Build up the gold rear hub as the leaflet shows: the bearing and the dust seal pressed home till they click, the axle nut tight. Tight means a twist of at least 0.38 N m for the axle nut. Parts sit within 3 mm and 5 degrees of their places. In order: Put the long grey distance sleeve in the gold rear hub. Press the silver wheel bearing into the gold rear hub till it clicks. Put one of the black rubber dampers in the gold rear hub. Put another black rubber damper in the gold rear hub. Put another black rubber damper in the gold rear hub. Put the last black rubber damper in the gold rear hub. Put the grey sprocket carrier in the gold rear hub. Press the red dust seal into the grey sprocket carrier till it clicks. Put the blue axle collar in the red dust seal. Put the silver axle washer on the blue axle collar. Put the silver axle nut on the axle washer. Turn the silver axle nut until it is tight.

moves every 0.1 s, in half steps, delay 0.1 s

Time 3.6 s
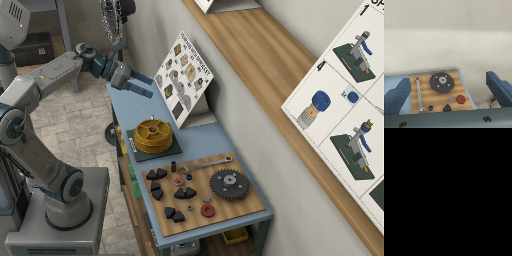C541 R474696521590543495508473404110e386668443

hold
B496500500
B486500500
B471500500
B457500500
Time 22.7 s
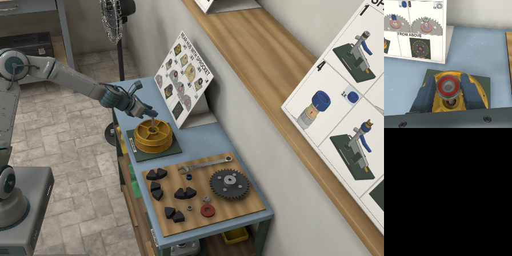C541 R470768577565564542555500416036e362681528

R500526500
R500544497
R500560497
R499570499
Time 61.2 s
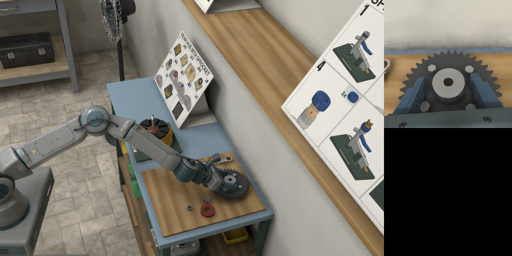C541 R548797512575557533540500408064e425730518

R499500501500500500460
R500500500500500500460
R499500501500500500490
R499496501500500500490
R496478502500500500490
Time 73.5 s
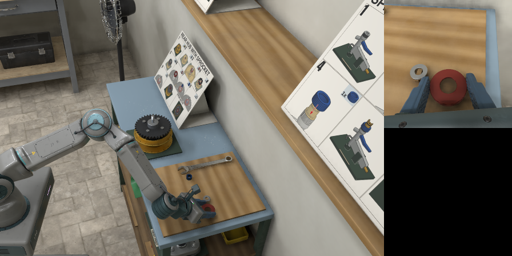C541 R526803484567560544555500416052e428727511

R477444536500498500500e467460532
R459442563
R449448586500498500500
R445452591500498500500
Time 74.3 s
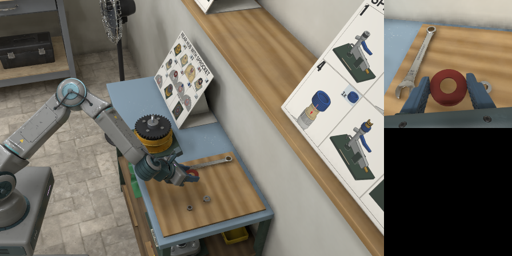C541 R508784514565560546557500418052e403708531

R443458592500498500500
R443458592
R443458592500496500500e413464525
R443458595
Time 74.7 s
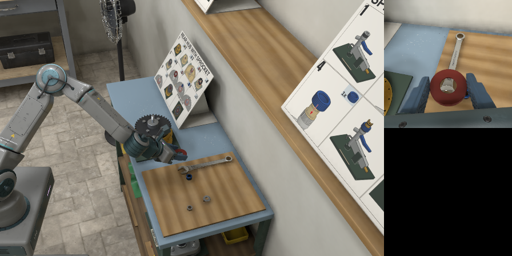C541 R496775533565561546558500419052e386699537

R443458595
R445458594501498501500
R443458592
R443458592500496500500e425476501
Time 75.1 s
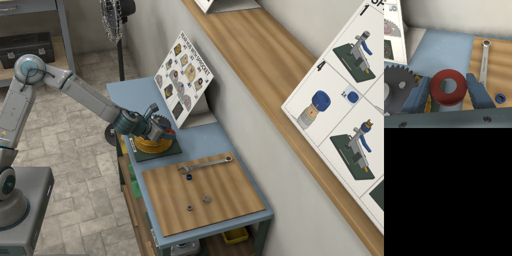C541 R485766552564561547559500420052e369692538

R443458592
R446464592
R450486585503498500500
R455514573
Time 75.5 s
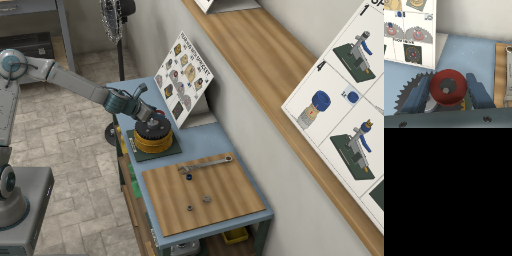C541 R474760571563561549561500421052e356689538

R472536547500498500500e480526527
R488540522
R499526501
hold
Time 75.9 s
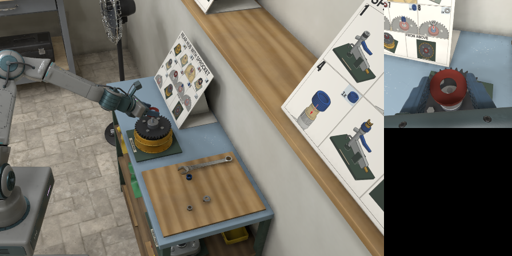C541 R470767577563561549562500421052e353693543

hold
R500500500
R500504500
R501520501499500499500
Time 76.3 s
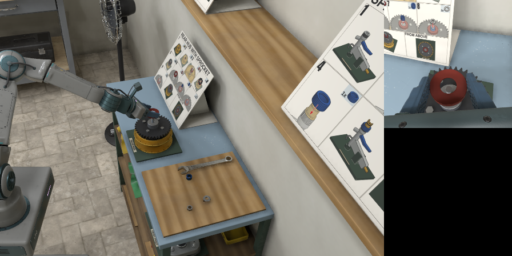C541 R470767577563561549562500421052e353693543

R500538503497500497500
R500548503
R500548500
R500536497
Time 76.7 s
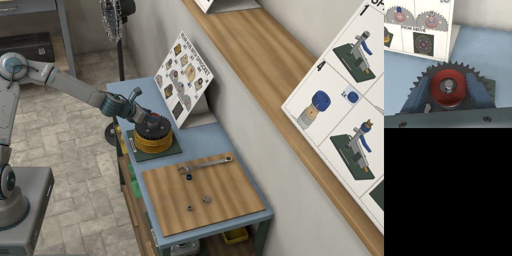C541 R470775577563561548561498421052e354700548

R500524500
R500512500
hold
hold
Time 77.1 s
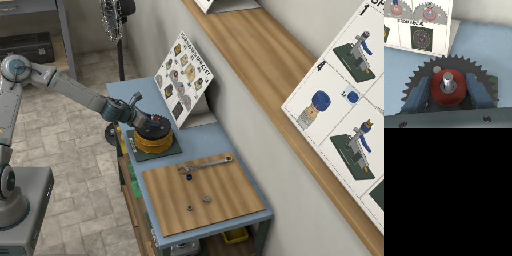C541 R470779577563560548562498421052e354702550

hold
R500506500
R500512500
R500512500
R500510500499500501500
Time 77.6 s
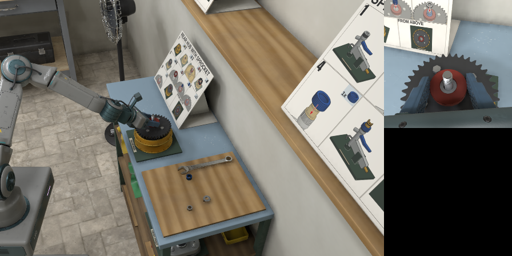C541 R470779577564560548561498421052e355703550

R500508500
R500504500
hold
hold
R500504500499500501514
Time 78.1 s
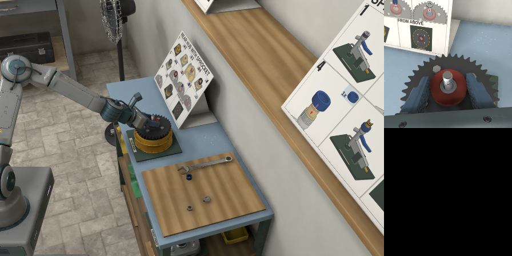C541 R470779577564560548561498421052e355703550

R500504500499500501511
hold
hold
hold
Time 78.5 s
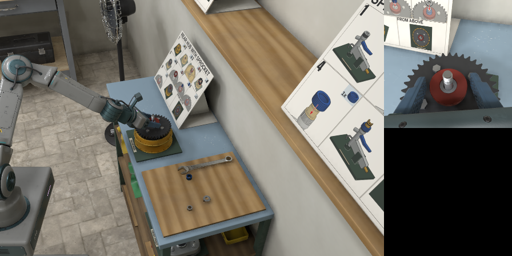C541 R470780577563561548561498421063e355702550

hold
R486488489
R472474477e473474485
R459454467e462456470
R462446464e462448459
